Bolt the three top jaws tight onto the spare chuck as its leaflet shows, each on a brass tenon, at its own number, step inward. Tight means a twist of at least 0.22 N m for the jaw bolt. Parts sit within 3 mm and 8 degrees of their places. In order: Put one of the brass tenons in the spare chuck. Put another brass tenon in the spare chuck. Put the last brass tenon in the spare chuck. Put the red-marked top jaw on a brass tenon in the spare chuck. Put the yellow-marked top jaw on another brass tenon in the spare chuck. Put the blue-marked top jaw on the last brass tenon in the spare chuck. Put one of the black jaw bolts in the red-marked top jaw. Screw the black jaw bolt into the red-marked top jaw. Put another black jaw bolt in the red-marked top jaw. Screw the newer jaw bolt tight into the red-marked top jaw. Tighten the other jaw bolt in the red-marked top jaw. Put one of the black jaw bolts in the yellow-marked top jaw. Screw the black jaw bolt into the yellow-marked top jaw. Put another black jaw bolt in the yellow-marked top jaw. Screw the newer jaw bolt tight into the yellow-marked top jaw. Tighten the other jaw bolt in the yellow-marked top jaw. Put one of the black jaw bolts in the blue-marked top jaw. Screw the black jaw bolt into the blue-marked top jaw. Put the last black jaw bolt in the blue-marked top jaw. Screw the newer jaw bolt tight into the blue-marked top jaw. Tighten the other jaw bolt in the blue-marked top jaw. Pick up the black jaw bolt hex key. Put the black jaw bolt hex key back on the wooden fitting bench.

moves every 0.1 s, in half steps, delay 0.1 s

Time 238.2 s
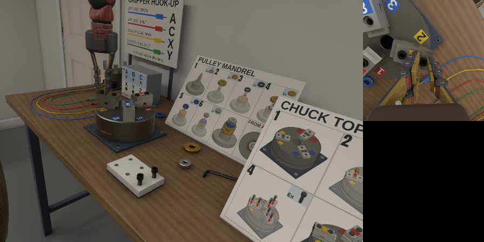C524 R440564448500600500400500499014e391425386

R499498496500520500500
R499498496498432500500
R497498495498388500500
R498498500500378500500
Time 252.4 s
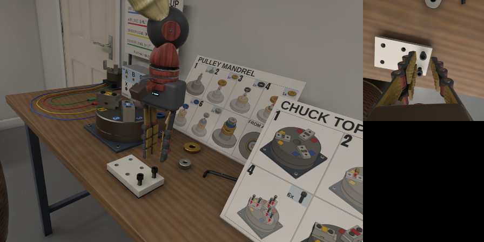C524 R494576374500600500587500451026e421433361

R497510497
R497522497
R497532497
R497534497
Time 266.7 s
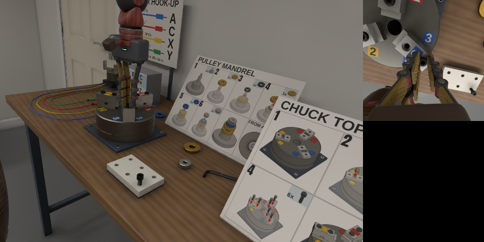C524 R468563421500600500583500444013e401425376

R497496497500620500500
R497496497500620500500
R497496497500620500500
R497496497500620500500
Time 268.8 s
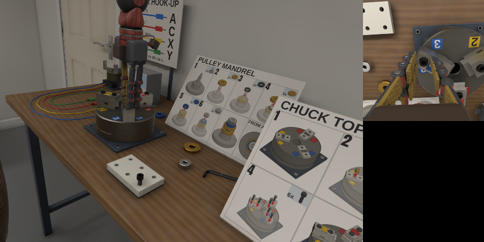C524 R467563421500600500429500570026e402425377

hold
R499482496
R500468490500496500500
R508474467500474500500
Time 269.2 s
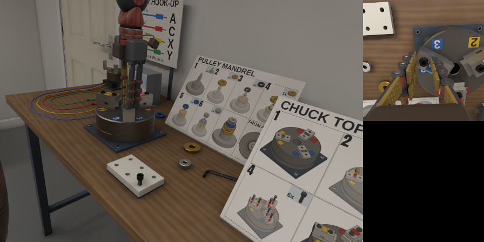C524 R467562421500600500429500570026e401425376

R514494444500446500500
R518508434500424500500
R518512432500412500500
R518516432500408500500
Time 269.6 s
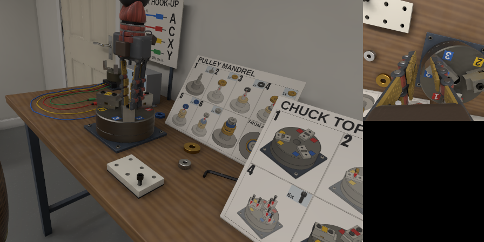C524 R471561409500600500405500533026e401424370

R518516434500406500500
R518516434500404500500
R518516432499404498500
R518516432499406498500
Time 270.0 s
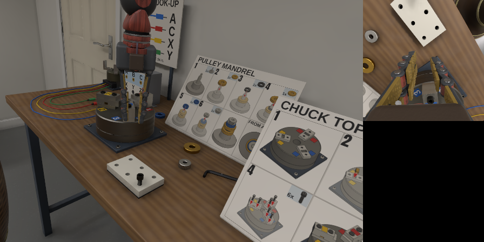C524 R475564397499600501404500472026e404425367

R516516432498406500500
R516516432500406500500
R518516434500406500500
R517516436498408500500
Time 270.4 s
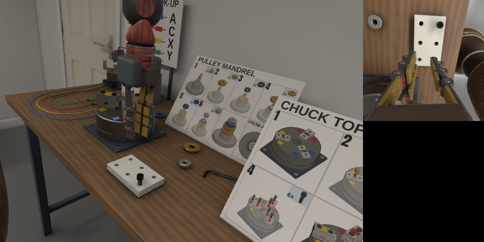C524 R480568382500600501445500416026e408426362

R515518438499412498500
R513518448500424498500
R509516461500438500500
R506514477498456500500
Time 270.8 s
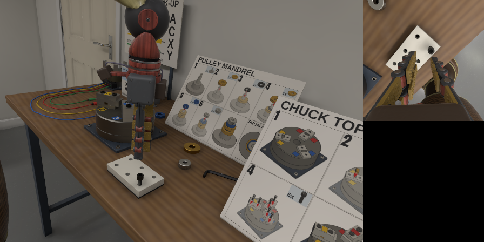C524 R484573369500600501506501400026e413428357

R501512488499472498500
R497506495
R497500497498496500500
R498496500
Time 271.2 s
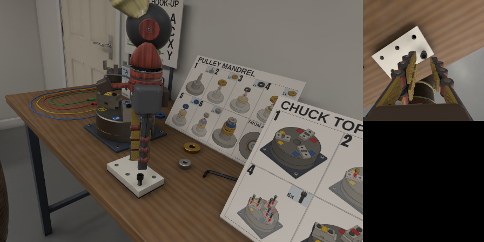C524 R485576366500600500530500404026e415430357

hold
hold
hold
R497510497
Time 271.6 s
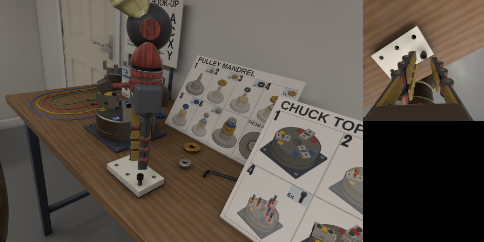C524 R485576366500600500530500405026e415430357

R499522498
R499532498
R498534500
R496526499
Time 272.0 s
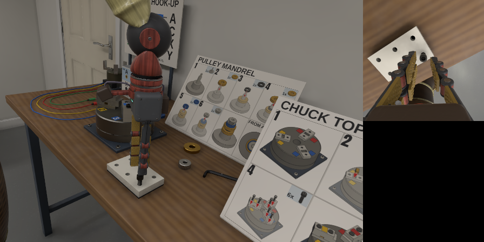C524 R486581366500600500530500405026e418432357

R498514500502500499474
R499506498
R497502497
hold
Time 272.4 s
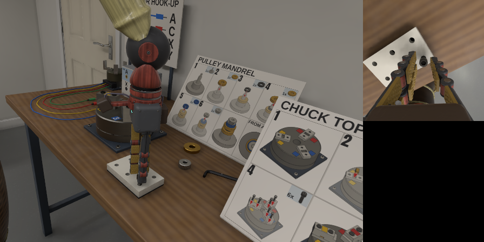C524 R486586366500600501530500405026e421435357

R498498500
hold
hold
hold
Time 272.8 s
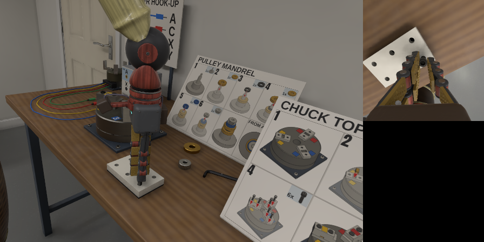C524 R486586366500600501530500405014e421435357

hold
R496480499
R496456499
R496422507
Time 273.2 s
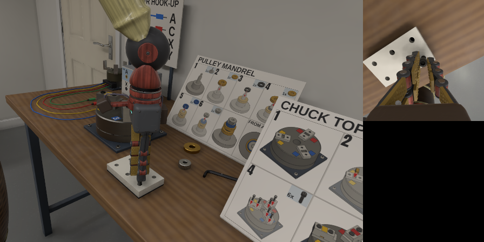C524 R485585366500600501530501405013e420434357

R492402517500494500500
R487404530500464502500
R484422539500428502500
R482440549500410502500
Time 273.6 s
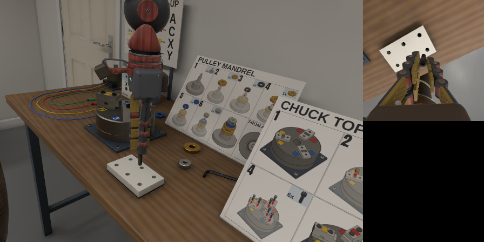C524 R484567369501600500540500409013e409426357

R480452557500404500500
R477460562500402500500
R474468566502402500500
R473474568501404502500
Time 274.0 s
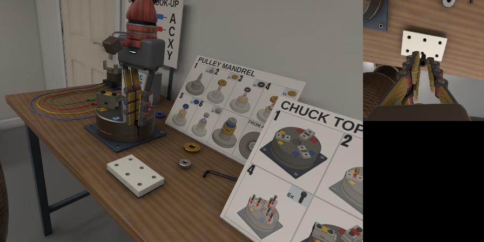C524 R480556382501600499590499457013e401422360

R475480568501404502500
R475484570502404500500
R473488570502404500500
R473488570502402500500
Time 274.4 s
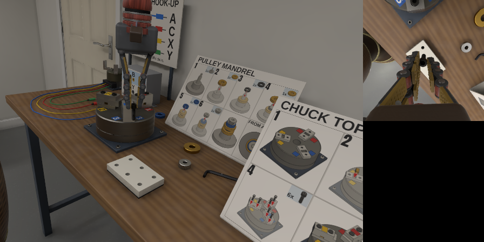C524 R474552399500600499593500536013e397420366

R473488570502402500500
R472488572502404500500
R474488572502404500500
R475490570501404502500
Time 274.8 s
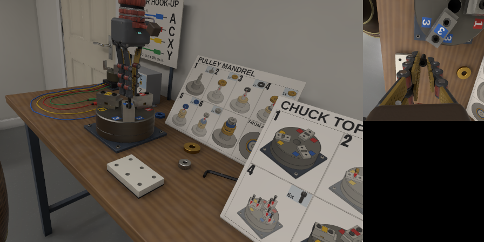C524 R469551412501600499553500585013e395420370

R476492566501408502500
R478498556502422500500
R481502543502436500500
R488508526502454500500
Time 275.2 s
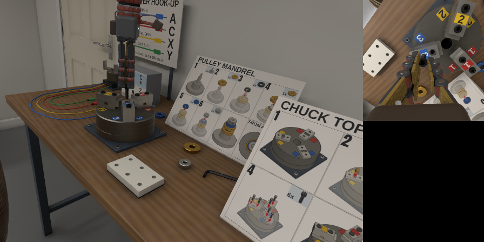C524 R464550427500600499489501599013e395421375

R493510513502470500500
R495506503502486500500
hold
R499496498
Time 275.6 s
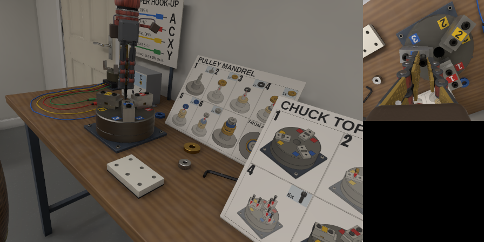C524 R462552431500600500464500593013e396422377

hold
hold
R502500499
R504502499
